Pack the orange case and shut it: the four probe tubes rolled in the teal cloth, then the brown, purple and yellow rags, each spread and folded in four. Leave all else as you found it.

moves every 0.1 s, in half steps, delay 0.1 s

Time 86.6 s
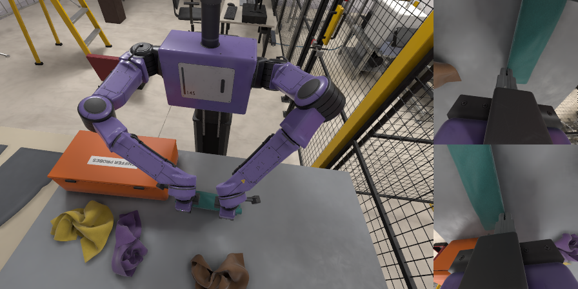C552 R483691321502599513487513402002e417611361 L519691316502599513513486598002e567580346

R496522485529502496500 L498522486529500496500
R497522488529502496500 L497524488529500496500
R498524490529500496500 L500526491529500496500
R498526495528500498500 L498526495529500496500
R499526497528500498500 L499526497526500497500
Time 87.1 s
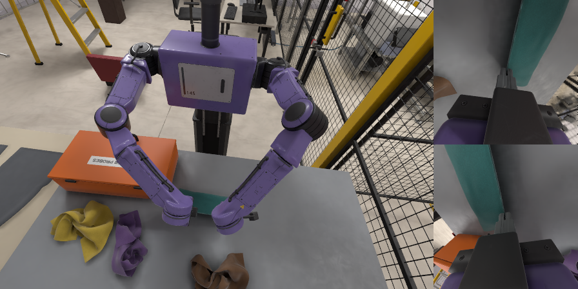C552 R482696318505594534487534407002e425616360 L518696313505594534513466593002e563591343

R500524500523500498500 L500524500524500496500
R500518500520500496500 L500520500520500496500
R499514502514500498500 L499514502514502498500
R499508502509500500500 L499508502509500500500
L502504501504500500500
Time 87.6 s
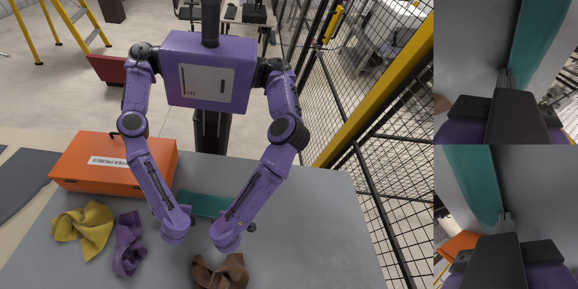C552 R482700318507587549488549414002e439623360 L518700313507587548512451586002e556603342

hold
L500500500
hold
hold
hold
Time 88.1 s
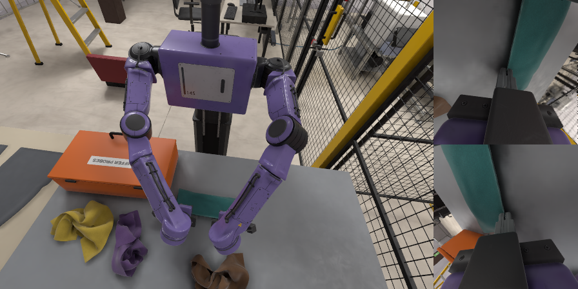C552 R482701318506587549487550414002e441624361 L518701313507587549512450586002e555605342

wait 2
R501498498501500498510 L501498498500500500510
R500496496 L500496496
R500494491 L499494493
R499492488 L498492490
R498492490 L498490490
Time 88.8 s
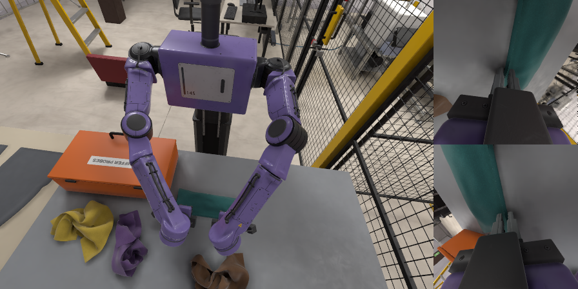C552 R482700318507587550488550414012e442624361 L518700313507587549512450586012e555605342

R500488491497500501500 L498486490497500501500
R499482488496500500500 L498478486493500501500
R498472486493500501505 L502468483488500501512
R503464486488500503500 L519462485483498507500
R511462492481500502511e444468491 L538464494480498515512
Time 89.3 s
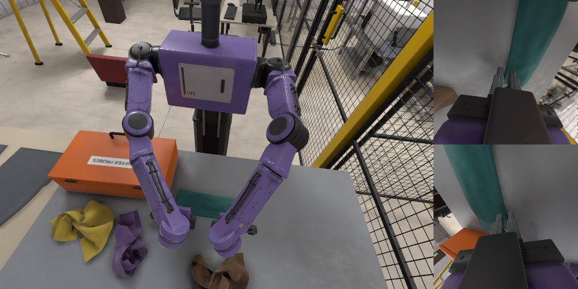C552 R482697315507588548488548413017e443622360 L518696310506588546512453588024e556602342

R520466505479500503500 L555476507479496521500e608438515
R527474518479500503511 L563488517480496523512e617452524
R532484526479500503500 L565498523481496524500e617470530
R533490532479500503511 L566502523482496523512
R534492534477500502500 L566502525484496523500
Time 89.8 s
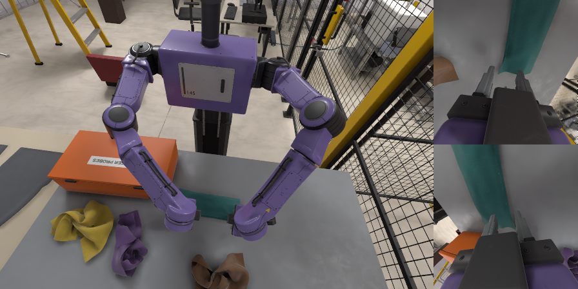C552 R486690316504594533487533407039e431615359 L530691311492595531515470594048e578590345

R535492537477500502510 L566502525484494523512
R537492538479500503500 L567502526484494523500
R537492538479500503511 L566502525482496523512
R538492536479500503500 L567502526482496523500
R536492535479500501507e501484498 L564502524482496523507
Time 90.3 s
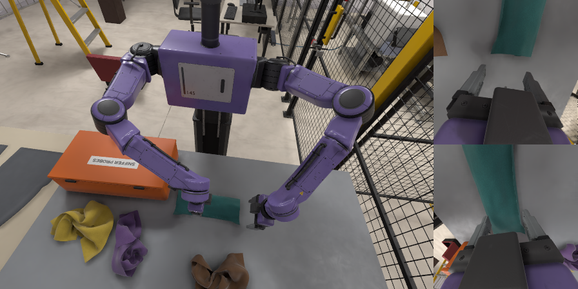C552 R495688325502599514486514402071e426608358 L546692317472594516516488598084e606588360

R532492531481500502500 L557502521486496520500
R525494526486500502500 L545502517489498514503
R516496517490500502500 L532500511493498510500
R511498510493500501500 L519500507497498507500
R505500504 L509500504
